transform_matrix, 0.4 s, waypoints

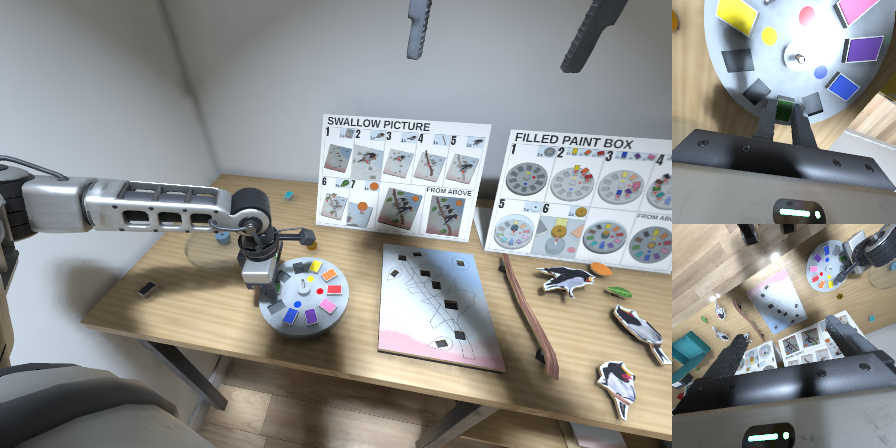R 403 29 475, 0 0 -100, 0 100 0, 110. L 352 293 39, 2 -1 -100, -91 -41 -1, 21. Base. Head 25 42. Camera 116 35 510, 67 32 -67, 42 -91 0
right matrix: -1.000 0.000 0.000 0.403 0.000 1.000 0.001 0.029 0.000 0.001 -1.000 0.475; gripper: 0.110
left matrix: 0.408 -0.913 0.016 0.352 -0.913 -0.409 -0.006 0.293 0.012 -0.012 -1.000 0.039; gripper: 0.021
base: 0.000 0.000 0.000
head: 0.438 0.733

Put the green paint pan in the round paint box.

right matrix: -1.000 0.000 0.000 0.402 0.000 1.000 0.001 0.029 0.000 0.001 -1.000 0.475
left matrix: 0.408 -0.913 0.003 0.352 -0.913 -0.408 0.000 0.293 0.001 -0.002 -1.000 0.037; gripper: 0.000
